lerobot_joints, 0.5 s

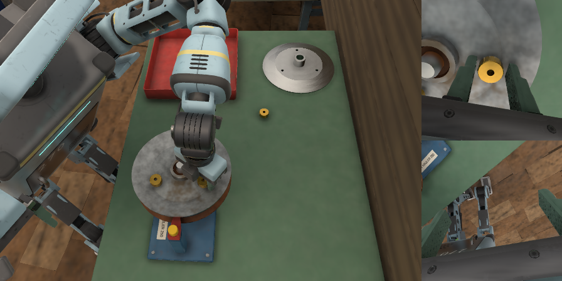R joints 20 136 45 115 -38 91 -131, 354 -247 355, 0 0 -100, 0 -100 0, 110. L joints 153 21 -118 102 -62 71 150, 481 80 151, 0 1 -100, 99 -16 0, 37. Torso joints 356. Base. Camera 712 -211 882, -31 45 -84, 87 49 -6
{"right_j1.pos": 20.3, "right_j2.pos": 136.1, "right_j3.pos": 45.0, "right_j4.pos": 115.2, "right_j5.pos": -37.6, "right_j6.pos": 91.0, "right_j7.pos": -130.8, "right_grip.pos": 100, "left_j1.pos": 153.2, "left_j2.pos": 20.6, "left_j3.pos": -118.1, "left_j4.pos": 102.2, "left_j5.pos": -62.2, "left_j6.pos": 71.1, "left_j7.pos": 149.9, "left_grip.pos": 34, "t1.pos": 356.2, "forward.pos": 0.0, "left.pos": 0.0, "turn_left.pos": 0.0}

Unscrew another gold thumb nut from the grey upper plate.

{"right_j1.pos": 20.2, "right_j2.pos": 136.2, "right_j3.pos": 45.0, "right_j4.pos": 115.3, "right_j5.pos": -37.6, "right_j6.pos": 90.9, "right_j7.pos": -130.8, "right_grip.pos": 100, "left_j1.pos": 147.2, "left_j2.pos": 23.1, "left_j3.pos": -110.6, "left_j4.pos": 102.5, "left_j5.pos": -68.1, "left_j6.pos": 76.8, "left_j7.pos": 94.5, "left_grip.pos": 34, "t1.pos": 356.6, "forward.pos": 0.0, "left.pos": -0.1, "turn_left.pos": 0.0}
